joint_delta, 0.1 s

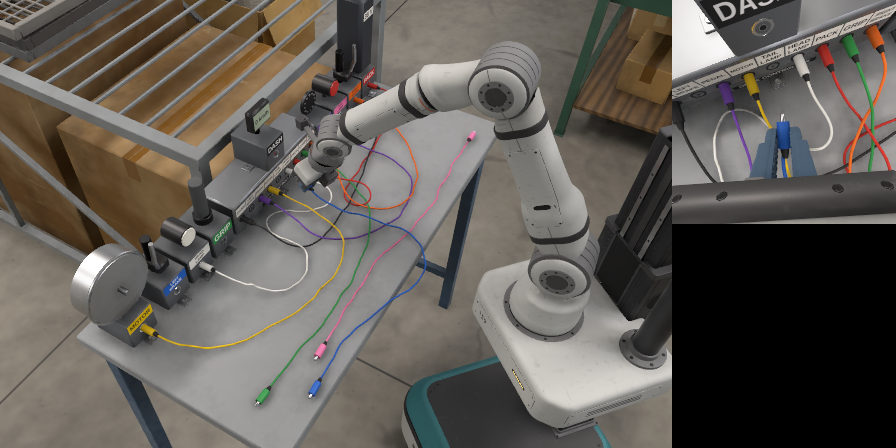R joints 44 23 110 -22 25 39, 449 -422 930, 17 -39 -90, -91 -42 1, 13. Torso joints 431. Base. Camera 711 588 1956, -21 -63 -75, -95 31 0

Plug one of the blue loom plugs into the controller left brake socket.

R457524479546484419487 B500500500
